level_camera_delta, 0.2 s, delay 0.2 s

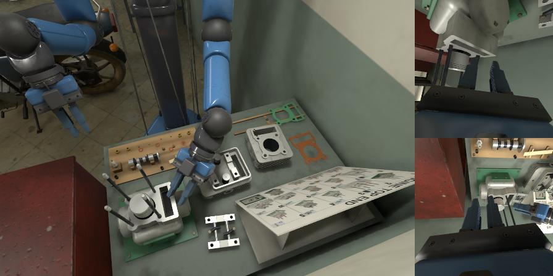R -321 438 311, 22 91 -36, 85 0 52, 17. L -77 558 177, -46 61 -64, 82 2 -58, 28. Base. Camera 714, 0 84 54, 100 -1 0

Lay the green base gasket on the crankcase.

R500500500 L581511545514488498500 B500500500
